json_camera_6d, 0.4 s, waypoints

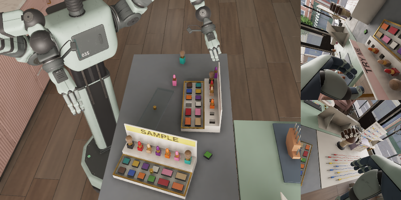R -240 0 960, 10 68 73, 52 58 -62, 81, tips 13 -10 103, 18 89 104, 3 90 105, -11 90 102. L 298 -202 1392, 39 68 62, -3 -66 75, 25, tips 12 -21 104, 20 -58 105, 6 -59 105, -8 -34 55. Base. Camera 1120, -10 -68 -72
{"right": {"position": [-0.240, 0.000, 0.960], "rotation": [0.846, -0.443, 0.296, 0.523, 0.584, -0.622], "gripper": 0.081, "thumb": [0.013, -0.010, 0.103], "index": [0.018, 0.089, 0.104], "middle": [0.003, 0.090, 0.105], "ring": [-0.011, 0.090, 0.102]}, "left": {"position": [0.298, -0.202, 1.392], "rotation": [-0.920, 0.315, 0.235, -0.034, -0.660, 0.751], "gripper": 0.025, "thumb": [0.012, -0.021, 0.104], "index": [0.020, -0.058, 0.105], "middle": [0.006, -0.059, 0.105], "ring": [-0.008, -0.034, 0.055]}, "base": [0.000, 0.000, 0.000]}

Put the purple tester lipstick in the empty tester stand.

{"right": {"position": [-0.239, 0.000, 0.960], "rotation": [0.846, -0.443, 0.295, 0.522, 0.583, -0.622], "gripper": 0.081, "thumb": [0.013, -0.010, 0.103], "index": [0.018, 0.089, 0.104], "middle": [0.003, 0.090, 0.105], "ring": [-0.011, 0.090, 0.102]}, "left": {"position": [0.324, -0.232, 1.473], "rotation": [-0.929, 0.272, 0.253, 0.026, -0.632, 0.775], "gripper": 0.025, "thumb": [0.012, -0.021, 0.104], "index": [0.020, -0.058, 0.105], "middle": [0.006, -0.059, 0.105], "ring": [-0.008, -0.034, 0.055]}, "base": [0.000, 0.000, 0.000]}
